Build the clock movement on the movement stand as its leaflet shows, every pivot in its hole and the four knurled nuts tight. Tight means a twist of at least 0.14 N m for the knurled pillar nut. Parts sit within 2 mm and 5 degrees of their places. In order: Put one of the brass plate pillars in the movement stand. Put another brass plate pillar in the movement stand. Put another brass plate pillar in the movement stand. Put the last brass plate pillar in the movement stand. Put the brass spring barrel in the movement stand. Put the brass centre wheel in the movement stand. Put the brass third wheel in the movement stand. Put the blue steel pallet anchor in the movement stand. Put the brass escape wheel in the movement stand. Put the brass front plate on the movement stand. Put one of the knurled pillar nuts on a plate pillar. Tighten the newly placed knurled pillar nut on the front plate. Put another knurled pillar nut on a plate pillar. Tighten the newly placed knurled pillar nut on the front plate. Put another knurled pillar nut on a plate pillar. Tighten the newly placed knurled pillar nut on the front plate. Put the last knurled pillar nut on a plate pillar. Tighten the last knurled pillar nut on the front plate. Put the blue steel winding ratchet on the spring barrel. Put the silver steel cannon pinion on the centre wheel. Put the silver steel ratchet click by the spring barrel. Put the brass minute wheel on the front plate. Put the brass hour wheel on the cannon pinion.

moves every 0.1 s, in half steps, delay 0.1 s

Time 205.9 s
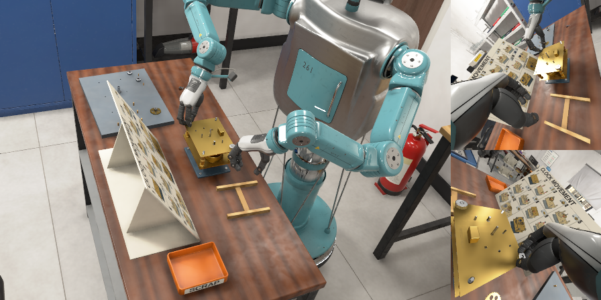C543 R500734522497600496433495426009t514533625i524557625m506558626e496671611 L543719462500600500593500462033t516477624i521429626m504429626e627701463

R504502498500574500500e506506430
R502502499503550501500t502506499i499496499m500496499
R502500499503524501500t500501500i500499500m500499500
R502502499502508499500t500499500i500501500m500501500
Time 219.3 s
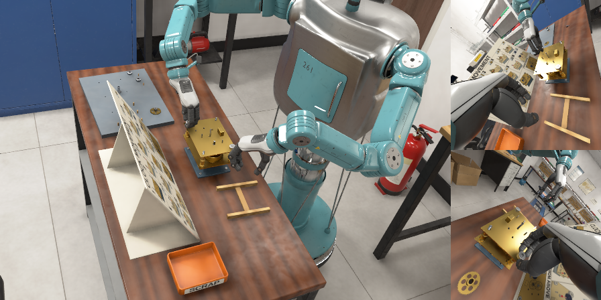C543 R499734523503600496557496418015t514532623i524563625m505561624e496680611 L543719462500600500593500463033t516477624i521429626m504429626e627701463

R499500498500402500500
R498500496500402500500
R499500498500402500500
R499500498500408500500t501500501i500501500m501498500
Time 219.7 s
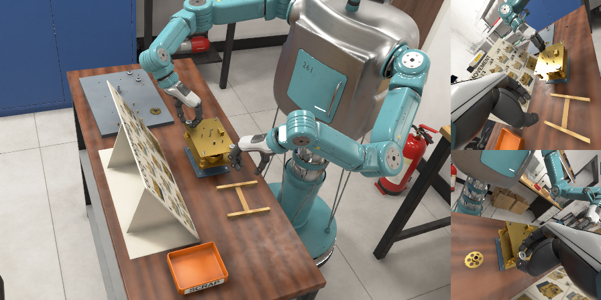C543 R499734522506600498597494476015t514532623i524563625m505562624e501681589 L543719462500600500593500463033t516477624i521429626m504429626e627701463

R501500497501426502500t501501502m501497501
R500500500502448504500t501502501m501500501
R498500501502474504500t500504500i500501500m500502500
Ri500499500m500498499
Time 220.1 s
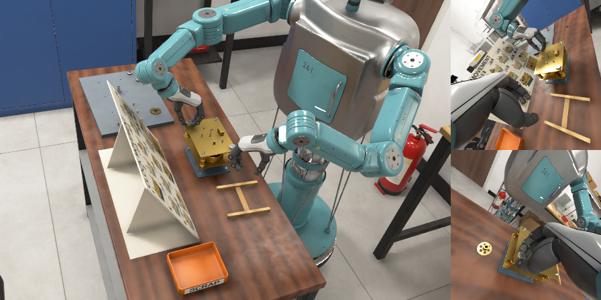C543 R500734522506600500599494516015t515532625i524564625m506561625e508680574 L543719462500600500593500463033t516477624i521429626m504429626e627701463

Rt501507498i499497500m500495499
Rt501507498m500495499
R501500502500506500500t501508497i499497499m500495498
R501500502500522500500t501509497i500497499m500494498e482496531
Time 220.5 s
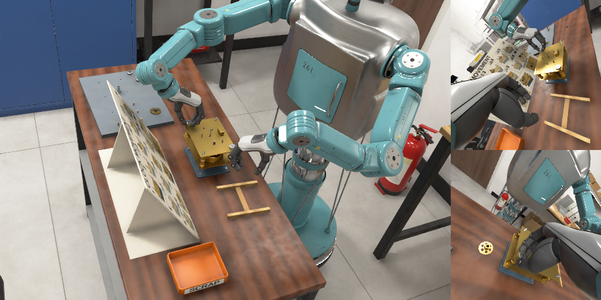C543 R500734522505600500599495514012t515534624i523562625m506560625e508680574 L543719462500600500593500462033t516477624i521429626m504429626e627701463

R499500503500546500500t501511497i500496499
R499500503500572500500t502513496i500496499m499493497
R499500503500590500500t502514495i499495498m499492496e455508618
R500500504500598500500t502516494i499494498m499491496
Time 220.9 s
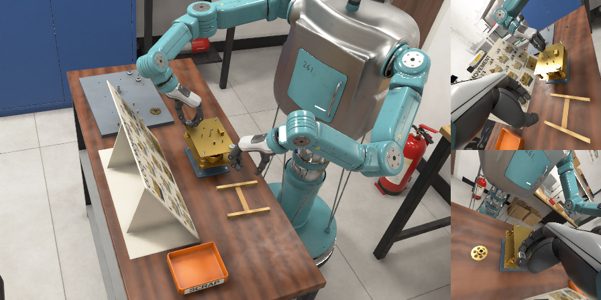C543 R499734522504600498592496460010t515535624i524561625m506559625e500681591 L543719462500600501593500462033t516477624i521429626m504429626e627701463

R502500504499600498500t502516494
R502500504497598499500i499493498e486488607
R502500504497596499500
R503500501497586499500
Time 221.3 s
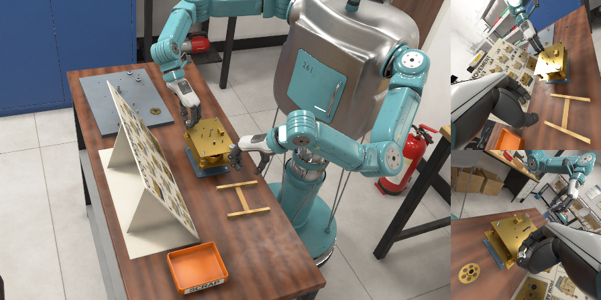C543 R499734523502600496551496414009t515536623i524562625m506559625e496678613 L543719462500600500593500462033t516477624i521429626m504429626e627701463

R503500501499578498500
R504500500499572498500
R504500500500570500500e502500521
R506500500498570501500e505530511
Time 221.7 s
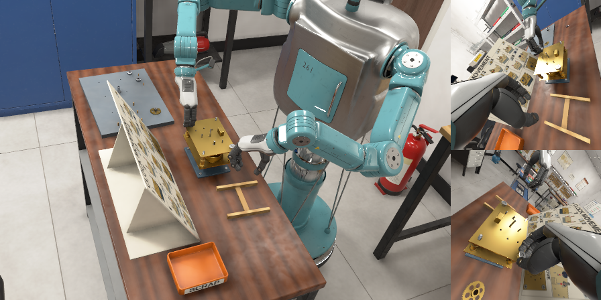C543 R500734523499600496493496400009t515536623i524561625m506559625e496675620 L543719462500600500593500463033t516477624i521429626m504429626e627701463

R504500500498578501500e506546498
R504500498498590501500
R503500497500598500500
R502500495498598501500
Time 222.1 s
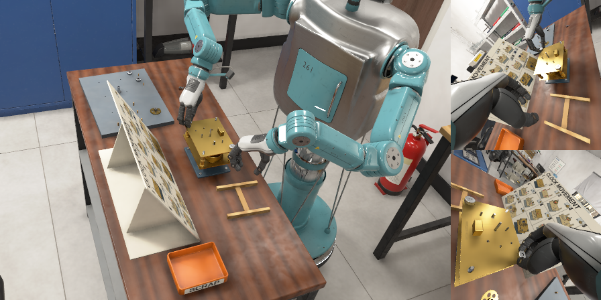C543 R500734523497600497441496419008t514536623i524562625m506558625e497683616 L543719462500600500593500462033t516477624i521429626m504429626e627701463

R502498495498584501500
R500498496498566501500t503513496m500494497
R500498496499540503500t501506498i499497499m500497499
R500498496501516502500t500500499i500501500m500501500
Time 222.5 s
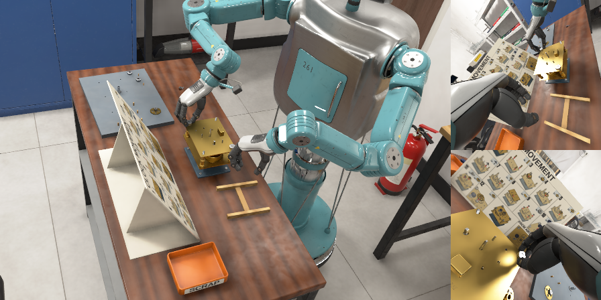C543 R500734523495600498410495456009t514535623i524561625m506557625e498687604 L543719462500600500593500462033t516477624i521429626m504429626e627701463

Rt500499500m500501500
Rt500499500i500502500m500502500
Rt501499500i500503500m500502500
Rt501499500m500502500
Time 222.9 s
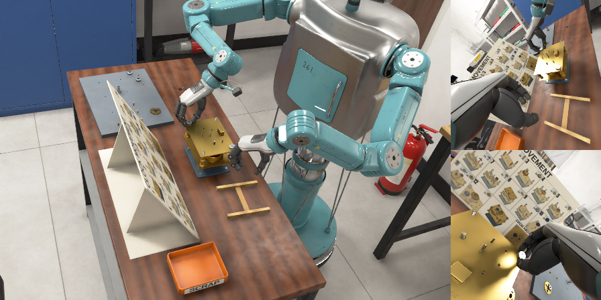C543 R500734523495600498410495457014t513533624i524564625m506560625e499687603 L543719462500600500593500462033t516477624i521429626m504429626e627701463

Ri500501500
Ri500498500m500501499
R498500501500486500500i500498500
R498502501500466500500e492486533
R499502503500440500500t500500499
